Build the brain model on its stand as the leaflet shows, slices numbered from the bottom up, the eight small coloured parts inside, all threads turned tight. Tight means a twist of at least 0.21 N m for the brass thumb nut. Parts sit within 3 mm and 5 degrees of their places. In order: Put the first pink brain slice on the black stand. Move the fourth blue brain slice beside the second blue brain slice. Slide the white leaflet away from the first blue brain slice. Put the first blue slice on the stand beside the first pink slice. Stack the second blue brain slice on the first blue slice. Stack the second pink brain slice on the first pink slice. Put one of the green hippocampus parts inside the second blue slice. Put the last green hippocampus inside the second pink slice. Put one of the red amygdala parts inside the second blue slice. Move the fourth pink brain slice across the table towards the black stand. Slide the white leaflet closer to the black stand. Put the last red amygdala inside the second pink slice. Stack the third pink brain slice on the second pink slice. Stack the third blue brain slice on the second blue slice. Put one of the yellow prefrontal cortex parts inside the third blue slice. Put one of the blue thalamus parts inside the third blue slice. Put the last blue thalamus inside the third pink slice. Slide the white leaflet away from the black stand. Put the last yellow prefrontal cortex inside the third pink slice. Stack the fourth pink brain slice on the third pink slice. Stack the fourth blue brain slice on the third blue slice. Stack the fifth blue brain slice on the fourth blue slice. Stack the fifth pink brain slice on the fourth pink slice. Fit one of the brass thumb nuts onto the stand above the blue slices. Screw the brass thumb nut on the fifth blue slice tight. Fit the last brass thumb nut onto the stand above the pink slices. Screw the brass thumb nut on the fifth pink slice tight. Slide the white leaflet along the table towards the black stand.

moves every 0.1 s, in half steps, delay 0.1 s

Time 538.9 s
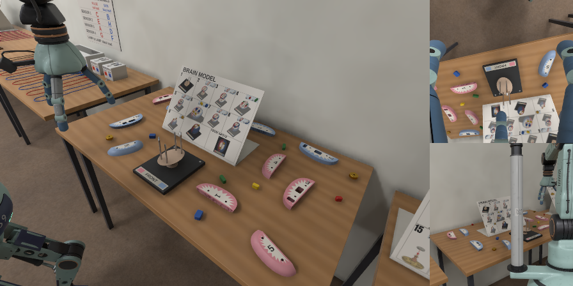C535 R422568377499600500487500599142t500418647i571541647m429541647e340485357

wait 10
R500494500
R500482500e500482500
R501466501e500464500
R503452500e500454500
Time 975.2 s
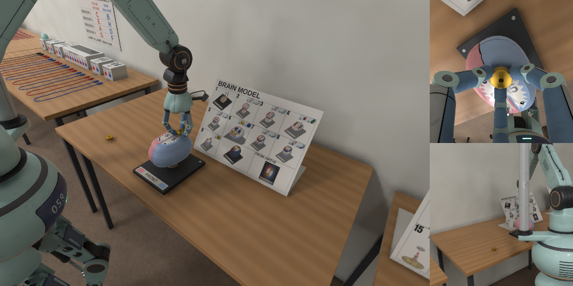C535 R477612422500600500462500407023t500480645i516511646m483509646e429485386

R500498500501566501500
hold
hold
Ri473481480m530483479
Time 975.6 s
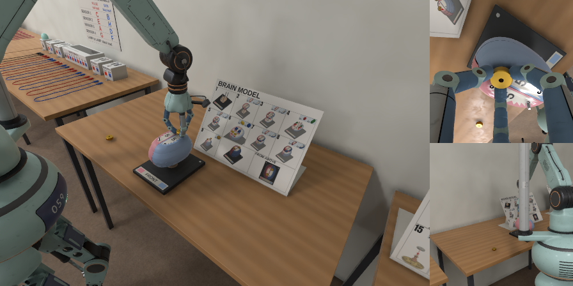C535 R477612422500600501437500422023t500480645i516510646m483509646e429485386

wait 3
R501496501
hold
hold
Rt500512494i485489491m517491491
Rt500499500i499500500m501500500
Rt500498500i502501500m498501500
R500498500501492499500t500497500i503501500m497501500
R500500500500450497500
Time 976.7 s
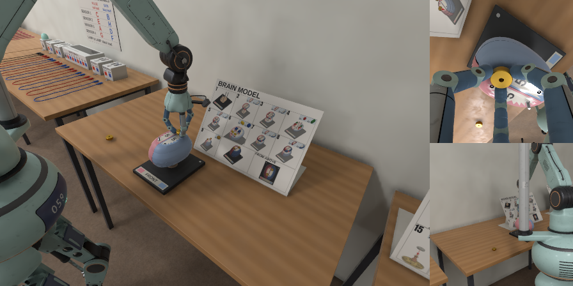C535 R477611422500600501437500422027t500478646i518512647m481510647e429485386

R500500500499406499500
R499500501499386499500t500501500
R500500500499384499500
R499500499499384499500t500501500i501501500m499501500
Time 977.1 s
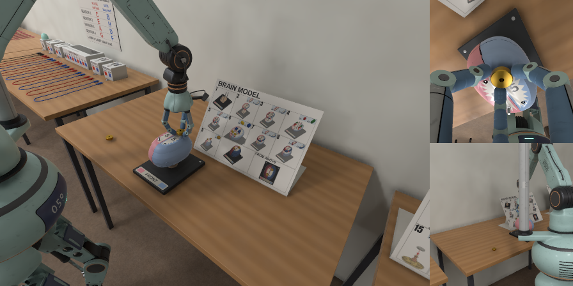C535 R477611422500600501491501400030t500477646i520512646m479510647e428485386

R500500500499382499500
R500500500499382499500t500499500
R500500500499382499500i501500500m500501500
R500500500499382499500t500498501i501500500m500501500
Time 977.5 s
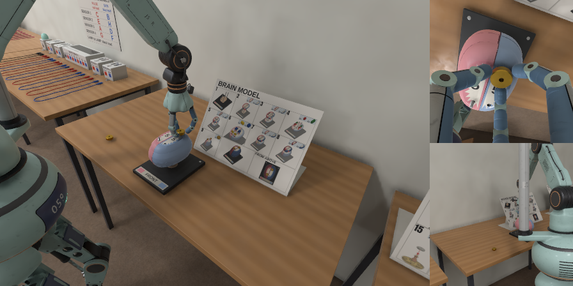C535 R477611422501600501578500437031t500477646i521513646m478511647e428485386

R500500500499382499500t500498501i501500500m500501500
R500500500497384500500
R500500500497382500500
R500500500499382499500t500499500m500501500
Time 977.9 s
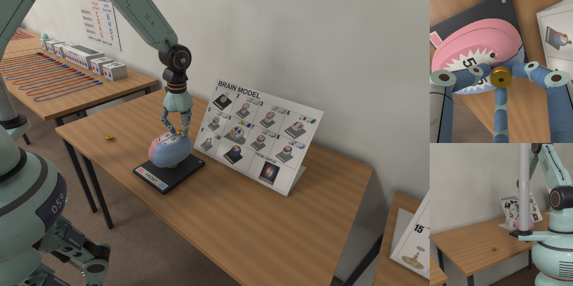C535 R477611422500600500598500520033t500475646i521513646m478512647e428485386

R500500500500382500500
R500500500500382500500
R500500500499382499500
R500500500499382499500
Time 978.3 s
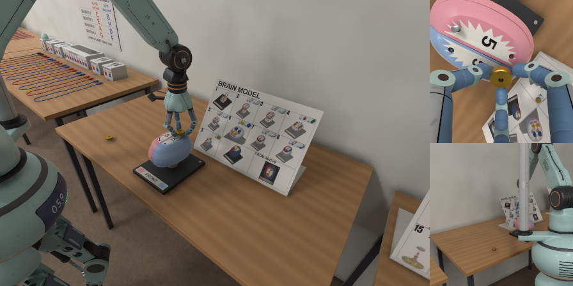C535 R477611422500600501547499589034t500475646i521513646m478513647e428485386

R500500500499382499500
R501500499499382499500
R500500500499382499500
R500500500499382499500
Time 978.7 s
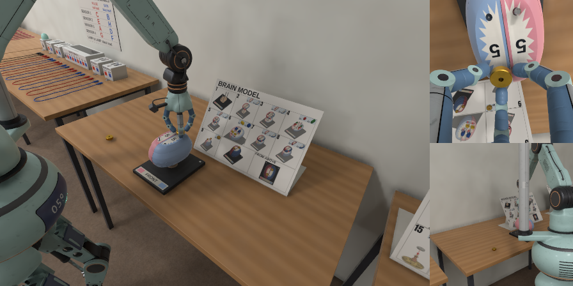C535 R477611422500600501461499592034t500475646i521513646m478513647e429485386

R500500500499384499500
R500500500499384499500
R500500500499384499500
R500500500499382499500
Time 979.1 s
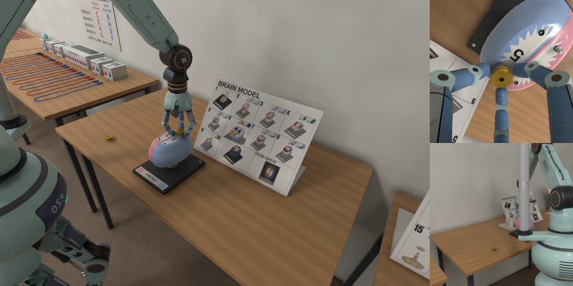C535 R477611422500600500408500540034t500475646i521513646m478513647e429485386

R500500500500388500500
R500500500500430500500
R500500500501474499500
hold
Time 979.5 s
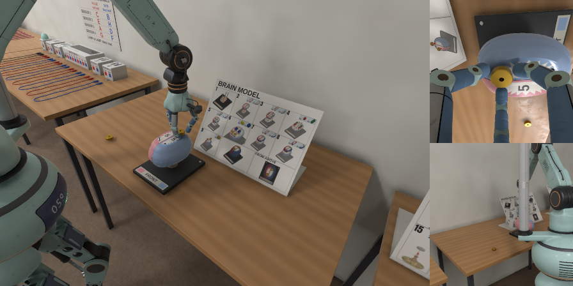C535 R477611422500600501405500468034t500475646i521513646m478513647e429485386

hold
hold
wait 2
R500502500
hold
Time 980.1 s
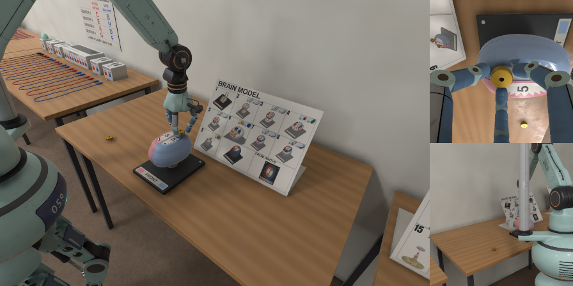C535 R477612422500600501406501466034t500475646i521513646m478513647e429485386

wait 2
Rt500505500i496497500m504497500
R500500500500502500500
Rm505497500
Rt500505500i500499500m505497500
